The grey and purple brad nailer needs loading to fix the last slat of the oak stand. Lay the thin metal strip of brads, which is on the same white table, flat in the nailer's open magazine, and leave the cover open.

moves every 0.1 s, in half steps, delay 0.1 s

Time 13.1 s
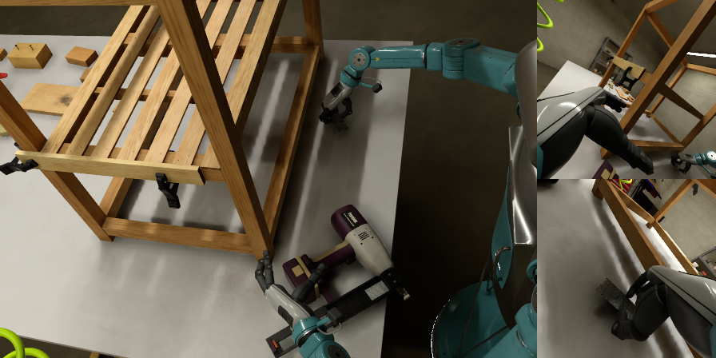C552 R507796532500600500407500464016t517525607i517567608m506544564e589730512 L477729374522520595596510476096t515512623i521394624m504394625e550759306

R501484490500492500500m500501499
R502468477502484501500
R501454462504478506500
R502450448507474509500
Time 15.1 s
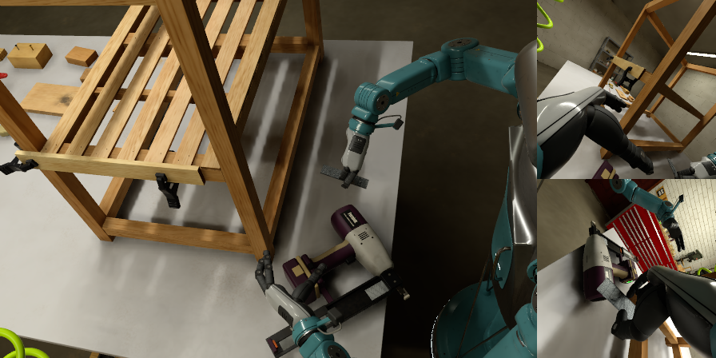C552 R509767450470595500470491405016t517525607i517567608m506545562e589730512 L477729374522520595596510476096t515512623i521394624m504394625e550759306

R503500395498474499500e441518458
R503502397498474499500e442516454
R501506396500474500500e440516447
R501508396498474499500
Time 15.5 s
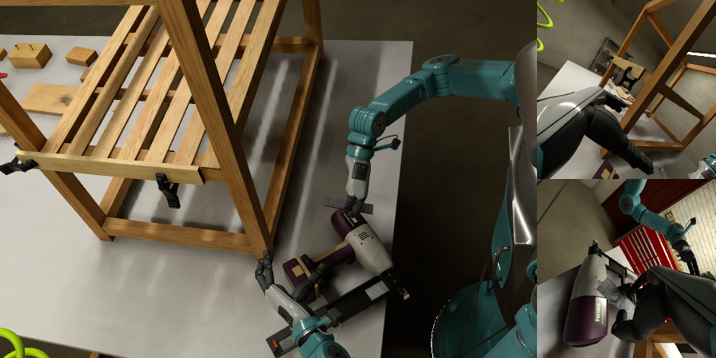C552 R509767427470595494489490401016t517525607i517567608m506545562e576735503 L477729374522520595596510476096t515512623i521394624m504394625e550760306

R503512397499472496500
R502516399502470494500
R502522399505468493500
R501526401507468492500
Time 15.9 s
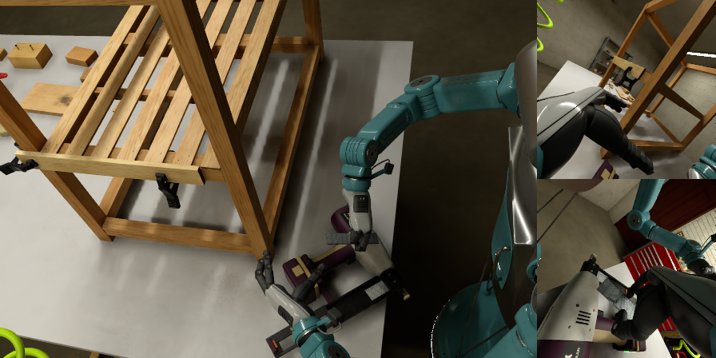C552 R510770405476596489510491401016t517525607i517567608m506545562e563738489 L477729374522520595596510476096t515512623i521394624m504394625e550760306

R501530407510468491500
R500534417511468493500
R501538432510468495500
R501538449508472496500
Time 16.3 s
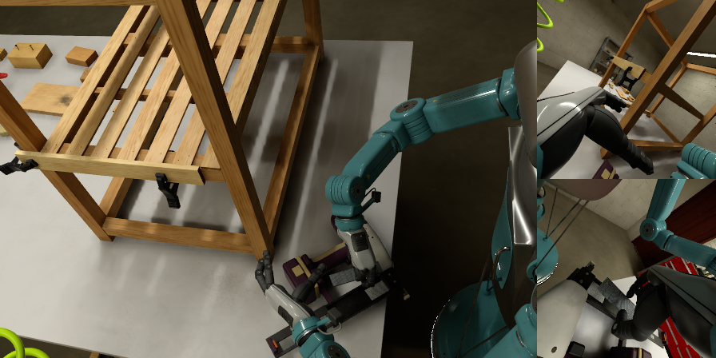C552 R510777386484598491533497406016t517525607i517567608m506545562e552737469 L477729374522520595596510476096t515512623i521394624m504394625e550760306

R501530468505478498500
R500522481502486501500
R501512492501492503500
R501508496
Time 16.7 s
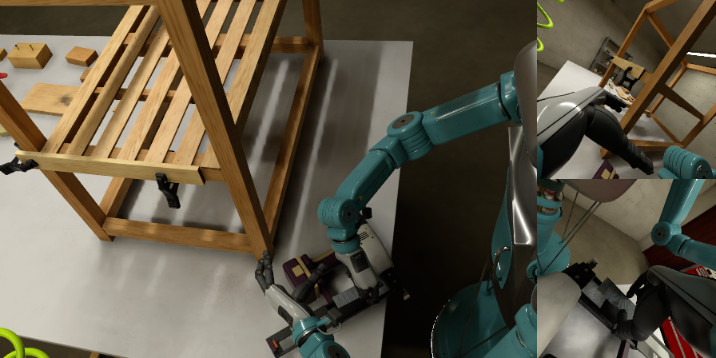C552 R510783380486599492546500411016t517525607i517567608m506545562e549736456 L477729374522520595596510476096t515512623i521394624m504394625e550760306

R499504497500498500500
hold
hold
hold
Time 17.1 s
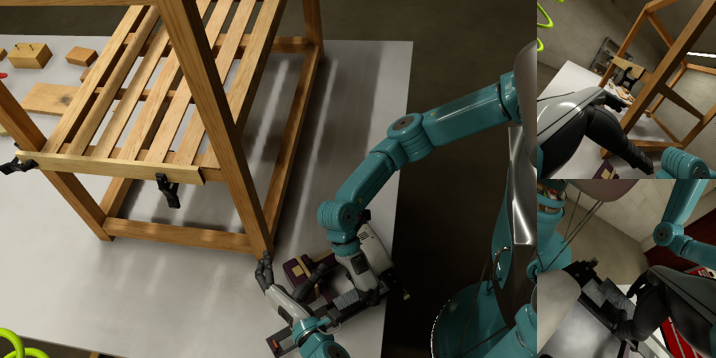C552 R510784379486599492548500412016t517525607i517567608m506545562e549736455 L477729374522520595596510476096t515512623i521394624m504394625e550760306

R501506503
R501514503500498500500
R501520503502496501500
R502520501500496500500
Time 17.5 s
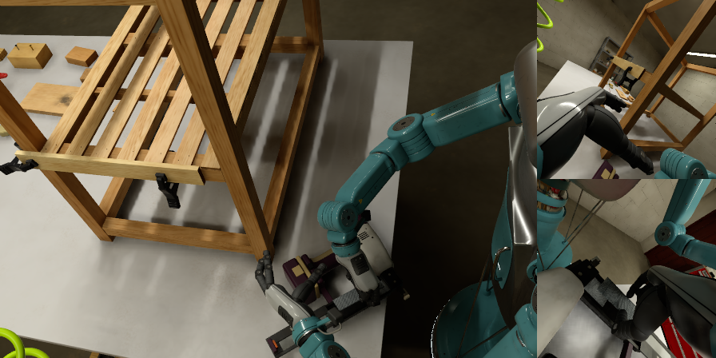C552 R510786380486599492548500412016t517525607i517567608m506545562e549737455 L477729374522520595596510476096t515512623i521394624m504394625e550760306

R502518501500498500500
R502518501
R500516500
R500512500
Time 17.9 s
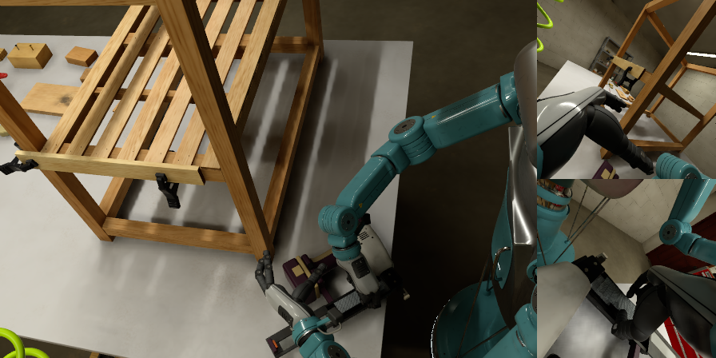C552 R511790380486599493549500413016t517525607i517567608m506545562e550738454 L477729374522520595596510476096t515512623i521394624m504394625e550760306

R500510500
R500508500
hold
R500502500
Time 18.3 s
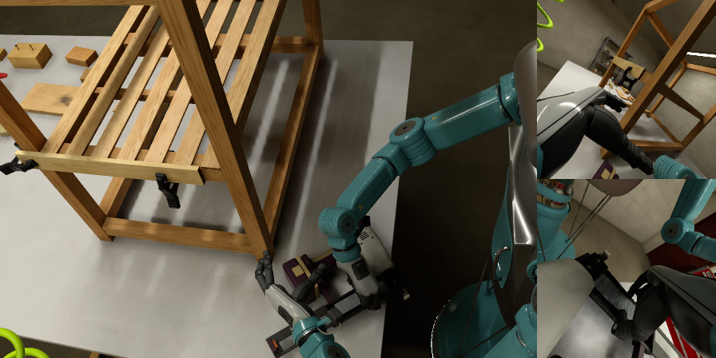C552 R511792380486599492549500413016t517525607i517567608m506545562e550739454 L477729374522520595596510476096t515512623i521394624m504394625e550760306

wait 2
Rt500503499i501496499
Rt500500499i500499500
Rt500499500i500501500
Rt500498500i500502500
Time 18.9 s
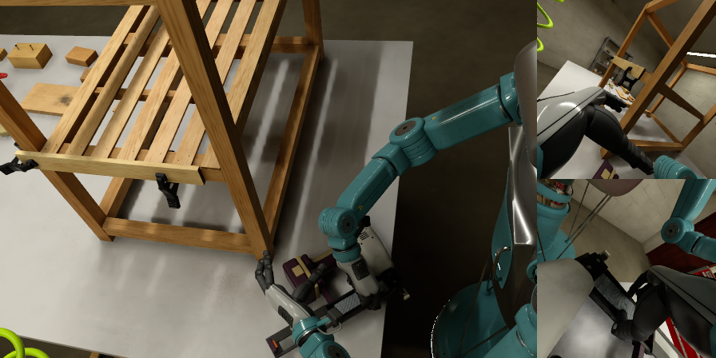C552 R511792380486599492549500413016t517525607i517567608m506545562e550739454 L477729374522520595596510476096t515512623i521394624m504394625e550760306

Rt500497500i500503500
Rt499496500i499504500
Rt499495500i499507500m500499504
Rt500497500m500499506
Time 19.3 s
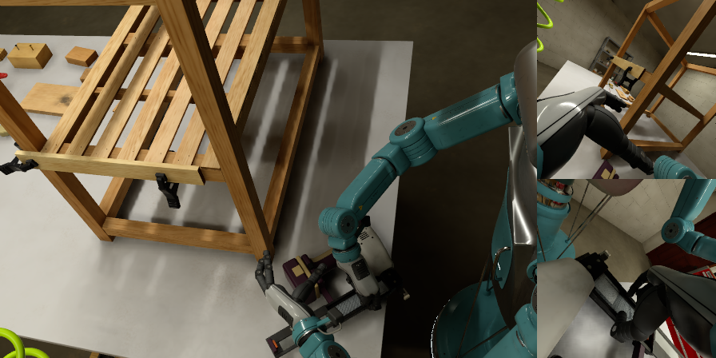C552 R511792380486599492549500413020t517522607i517569607m506545562e550739454 L477729374522520595596510476096t515512623i521394624m504394625e550760306

Rt500499500i499506501m500500507
Rm500500506
R500496500t500501500m500500506
R500488500
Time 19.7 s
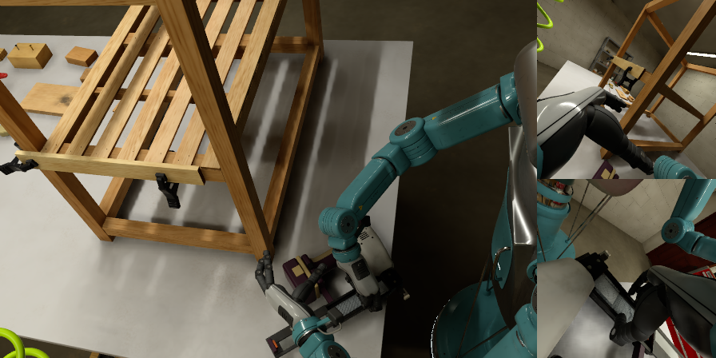C552 R511792380486599492549500413025t516519607i516575607m506544570e550739454 L477729374522520595596510476096t515512623i521394624m504394625e550760306

R500474500t499494503i499507503
R502460501t499489510i499510511
R507444505t499487515i499513516
R512428508497498503500t498484513i500514512
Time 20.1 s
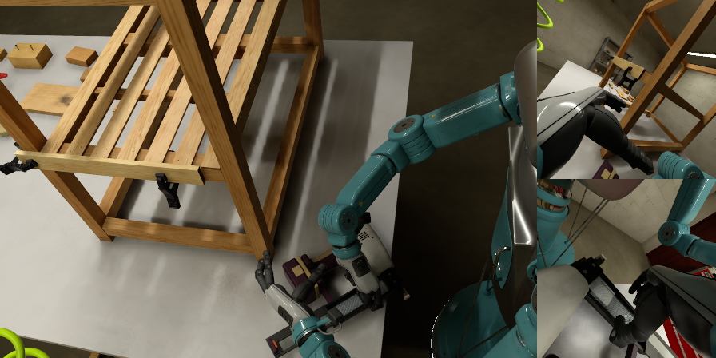C552 R511787380486599493549500413034t516514611i515583613m506544574e549737455 L477729374522520595596510476096t515512623i521394624m504394625e550760306

R521416514493498508500t500482507i501512506
R531410521492500512500t503484502i501510501
R539422527489500513500t502490499i501508498
R541442527489500513500t500496499
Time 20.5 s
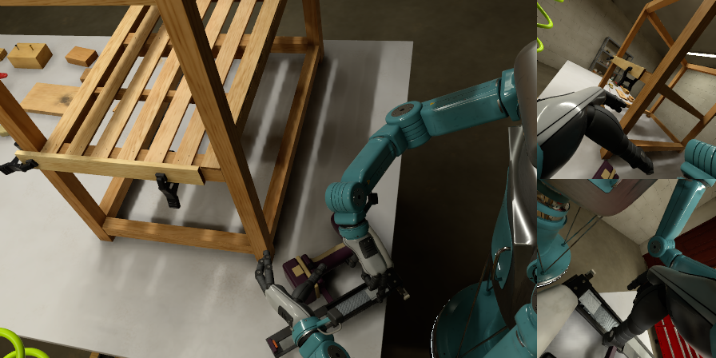C552 R515770383481597489550500413065t516492624i515601625m506544574e549733465 L477729374522520595596510476096t515512623i521394624m504394625e550760306

R536466523493500508500i500503499
R526484518497500503500t499499500
R516494510
R507500505
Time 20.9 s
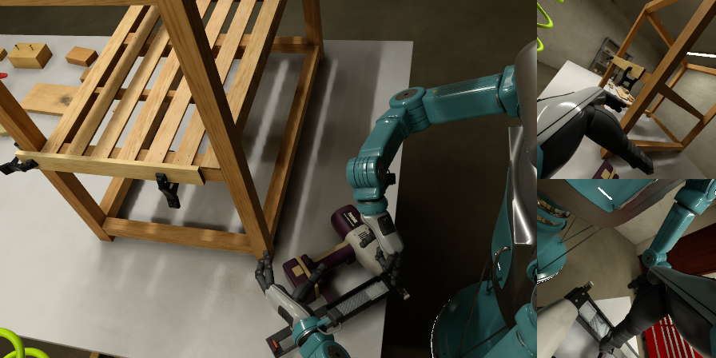C552 R522761387474595483550499413071t516488623i516604624m506544574e552733475 L477729374522520595596510476096t515512623i521394624m504394625e550760306

R502500501500498500500
hold
R500500500
hold
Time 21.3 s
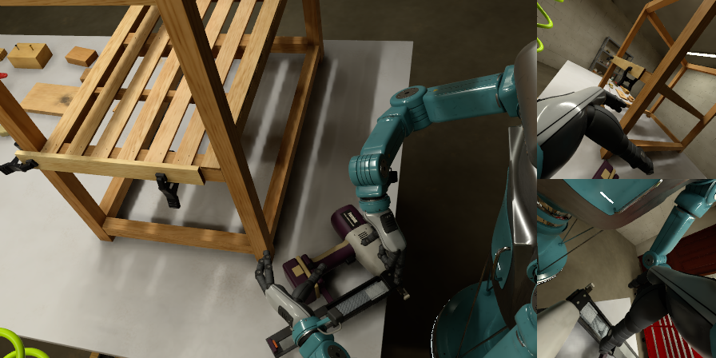C552 R523761388474595483550499414072t516488623i516606624m506544574e553733476 L477729374522520595596510476096t515512623i521394624m504394625e550760306

hold
hold
hold
hold
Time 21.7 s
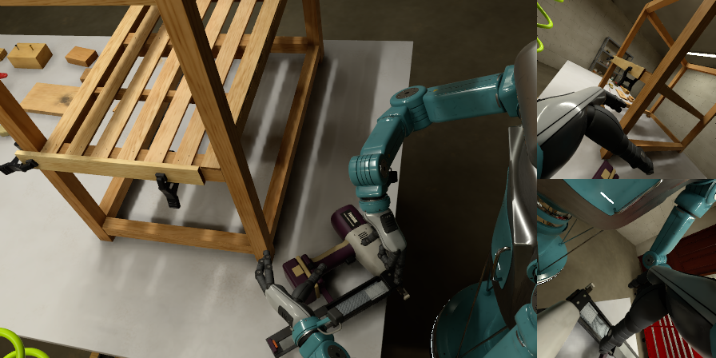C552 R523761388474595483550498414072t516488623i516606624m506544574e553733476 L477729374522520595596510476096t515512623i521394624m504394625e550760306

hold
hold
hold
hold
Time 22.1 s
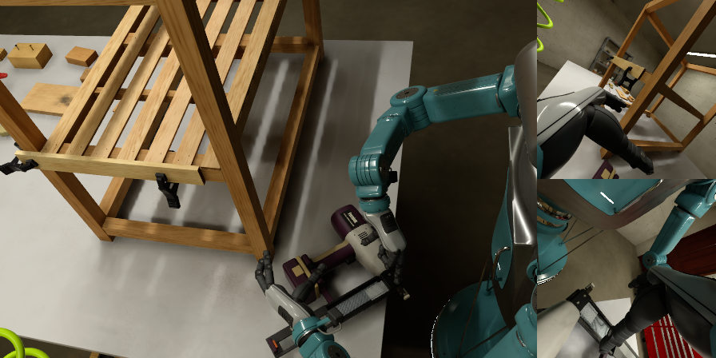C552 R523761388474595483550498414072t516488623i516606624m506544574e553733476 L477729374522520595596510476096t515512623i521394624m504394625e550760306

done
